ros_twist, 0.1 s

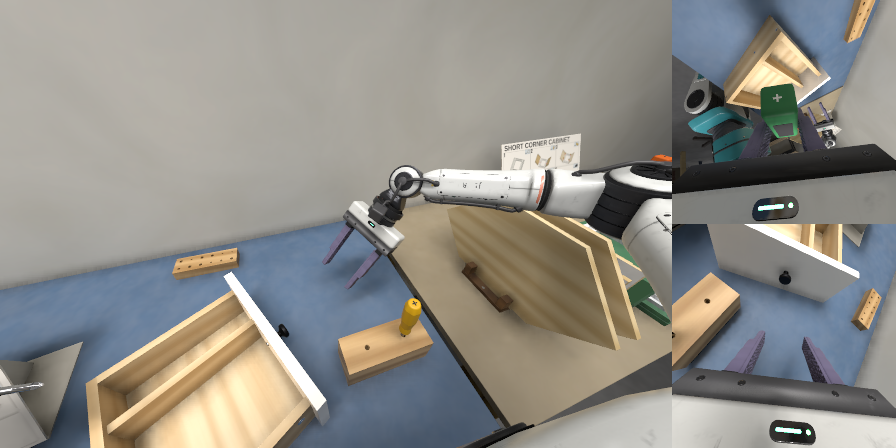R 479 -138 131, -2 56 -83, 86 43 26, 70. L 324 359 305, 8 -74 -67, 95 -15 28, 42. Base. Camera 151 -26 566, 73 -23 -64, -30 -95 0

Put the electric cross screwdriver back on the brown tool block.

right_twist: {linear: {x: 0.000, y: 0.000, z: 0.000}, angular: {x: 0.00, y: 0.00, z: 0.00}}
right_gripper: {position: 0.070}
left_twist: {linear: {x: 0.004, y: -0.210, z: 0.048}, angular: {x: 0.05, y: -0.53, z: -0.49}}
left_gripper: {position: 0.032}
cmd_vel: {linear: {x: 0.000, y: 0.000}, angular: {z: 0.00}}
